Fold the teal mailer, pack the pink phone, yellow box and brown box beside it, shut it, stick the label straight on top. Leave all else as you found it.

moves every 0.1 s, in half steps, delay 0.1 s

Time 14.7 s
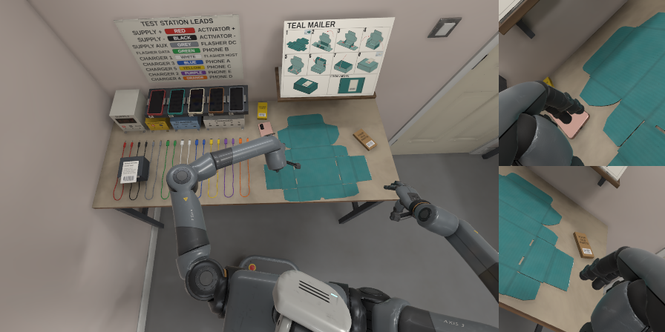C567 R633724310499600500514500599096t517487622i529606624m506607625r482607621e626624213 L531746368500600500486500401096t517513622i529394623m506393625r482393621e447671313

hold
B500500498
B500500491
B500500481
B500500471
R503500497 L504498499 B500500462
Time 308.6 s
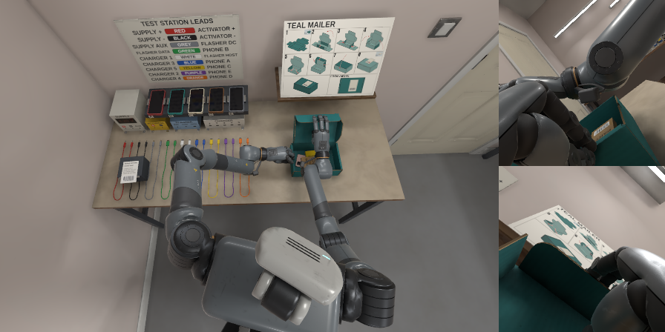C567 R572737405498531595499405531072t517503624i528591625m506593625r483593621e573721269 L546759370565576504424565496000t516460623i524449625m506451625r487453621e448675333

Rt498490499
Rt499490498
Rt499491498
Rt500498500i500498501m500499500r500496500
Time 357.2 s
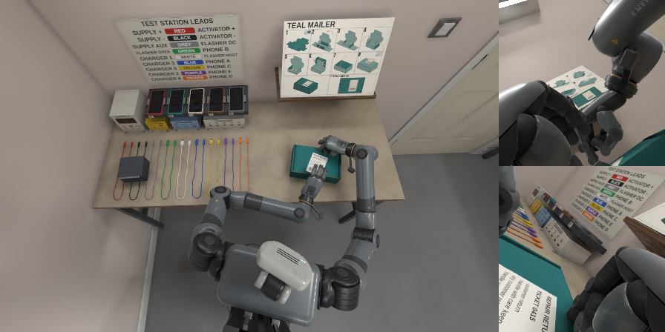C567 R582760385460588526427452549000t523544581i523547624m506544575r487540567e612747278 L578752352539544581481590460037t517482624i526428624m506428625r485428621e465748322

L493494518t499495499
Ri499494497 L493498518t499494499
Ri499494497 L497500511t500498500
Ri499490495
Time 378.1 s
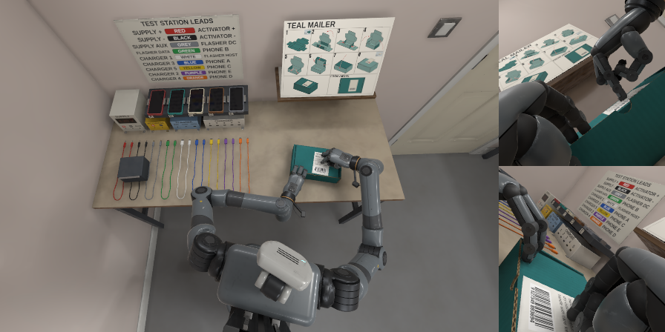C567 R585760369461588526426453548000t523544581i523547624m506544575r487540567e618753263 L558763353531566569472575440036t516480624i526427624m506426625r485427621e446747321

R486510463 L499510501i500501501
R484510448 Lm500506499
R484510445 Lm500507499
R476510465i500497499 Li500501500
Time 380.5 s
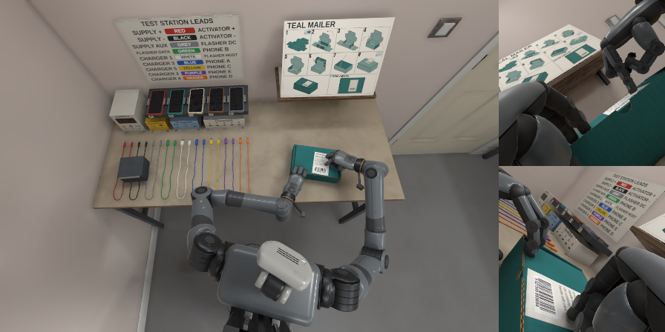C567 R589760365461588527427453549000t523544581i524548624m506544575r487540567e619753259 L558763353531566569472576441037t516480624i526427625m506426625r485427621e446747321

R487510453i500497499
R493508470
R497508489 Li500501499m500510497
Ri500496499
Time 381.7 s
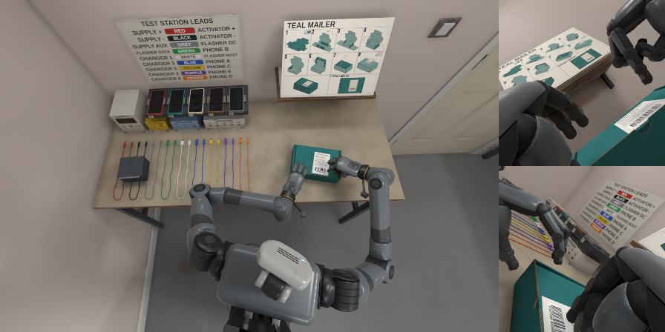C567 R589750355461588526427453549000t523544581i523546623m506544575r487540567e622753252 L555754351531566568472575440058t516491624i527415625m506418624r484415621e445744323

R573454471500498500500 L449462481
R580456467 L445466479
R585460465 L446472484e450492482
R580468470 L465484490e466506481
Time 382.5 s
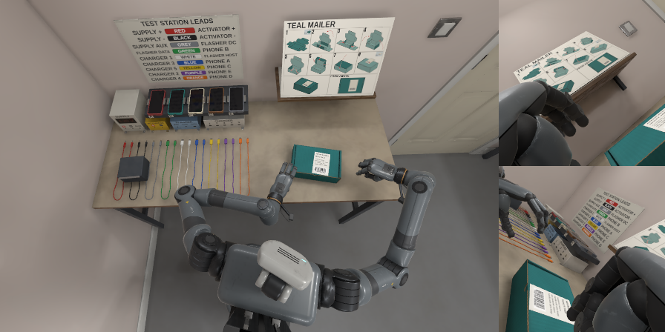C567 R615737345460588526426453549000t523544581i524548624m506544575r487540567e629745249 L541744346531567568472575440060t516491624i527415625m506415624r484415621e431740320

hold
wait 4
Rt500501502i500502501
Rt500500514i501517504m500501511r500499505
Rt497483536i503537504m500511531r500501524
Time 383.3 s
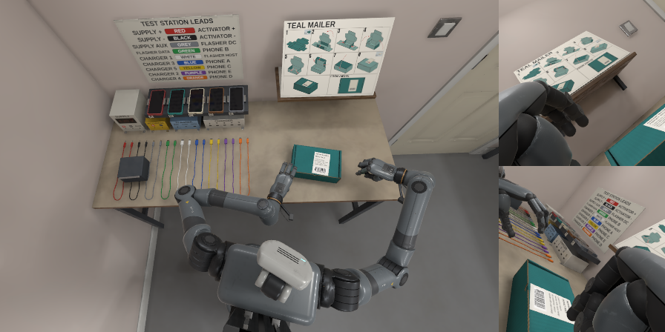C567 R615737345461588526426453549000t523544581i524548624m506544575r487540567e629745249 L541744346531567568472575440060t516491624i527415625m506415624r484415621e431740320

Rt494455540i504548500m500539545r499527549
Rt494445525i504542496m500559536r496555548
Rt497461507i503526495m500543518r495563527
Rt499481498m500525502r497536507
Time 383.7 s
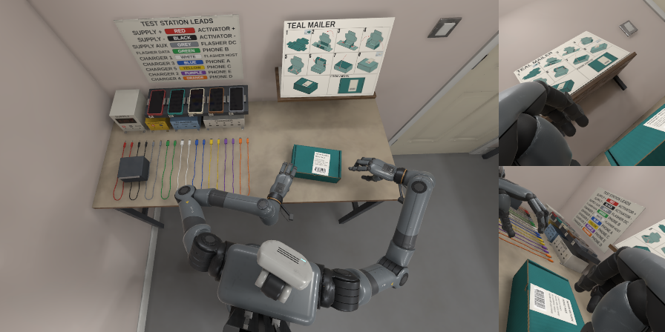C567 R615737345461588526426453549064t518506624i528594627m506579623r486563616e629745249 L541744346531567568472575440060t516491624i527415625m506415624r484415621e431740320

Rm500511499r498517498
Rt500497499r499508498
hold
hold
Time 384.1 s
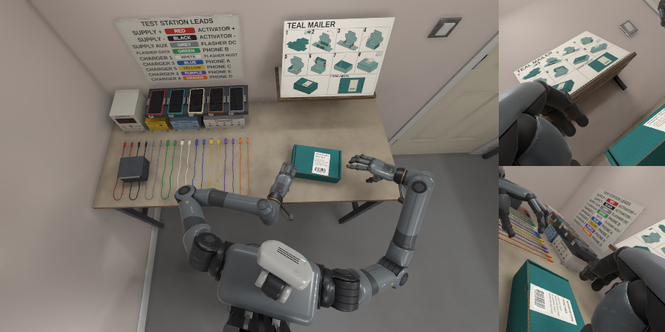C567 R615737345461588526426453549096t517488622i529605624m506606625r482604622e629745249 L541744346531567568472575440060t516491624i527415625m506415624r484415621e431740320

hold
hold
hold
hold
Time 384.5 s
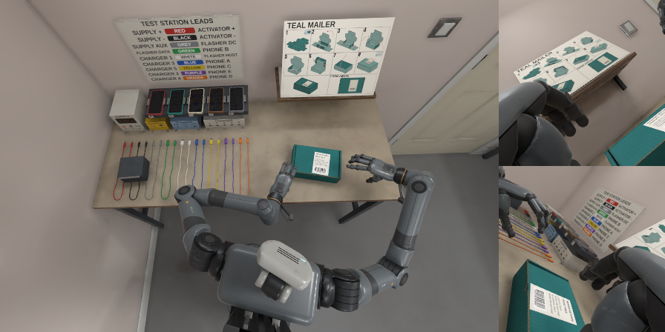C567 R615737345461588526426453549096t517487622i529605624m506607625r482607621e629745249 L541744346531567568472575440060t516491624i527415625m506415624r484415621e431740320

hold
hold
hold
hold
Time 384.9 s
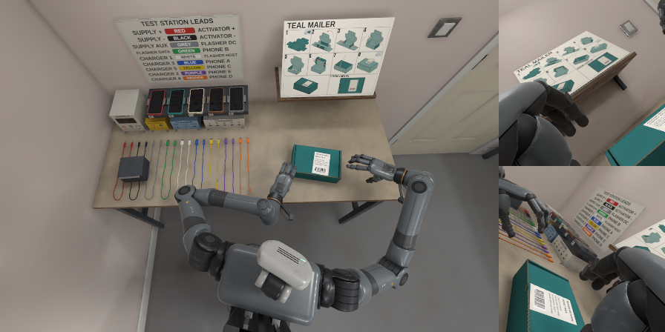C567 R615737345461588526426453549096t517487622i529605624m506607625r482607621e629745249 L541744346531567568472575440060t516491624i527415625m506415624r484415621e431740320

hold
hold
hold
hold
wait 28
done
